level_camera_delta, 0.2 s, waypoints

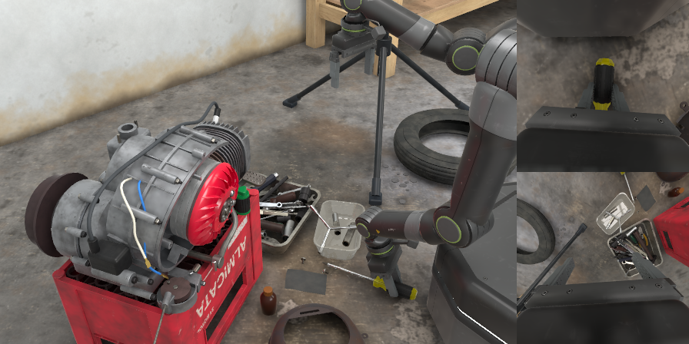R 218 636 1321, 0 100 0, -80 0 -60, 110. L 315 1098 1008, 33 93 -18, -49 0 -87, 30. Camera 1117, -2 58 82, 100 4 0

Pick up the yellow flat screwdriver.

R501514516499481519460 L500470500500500500470
